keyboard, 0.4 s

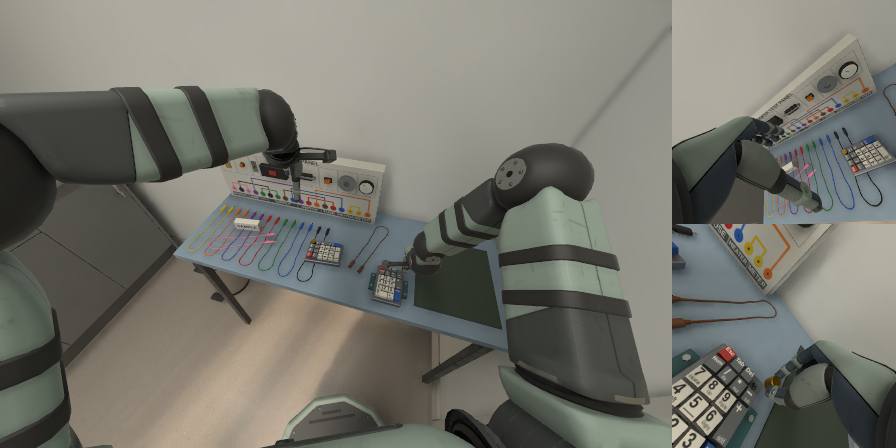R 225 624 393, 0 100 1, 28 -1 96, 5, tips 12 27 104, 13 51 106, 5 38 54, -9 36 48. L -93 325 429, 0 100 0, 13 0 -99, 81, tips 13 10 103, 18 -89 104, 3 -89 105, -11 -90 102. Base. Camera 685, 0 73 68, 100 0 0

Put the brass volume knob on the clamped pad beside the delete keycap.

R> a8 f1 s1 x5
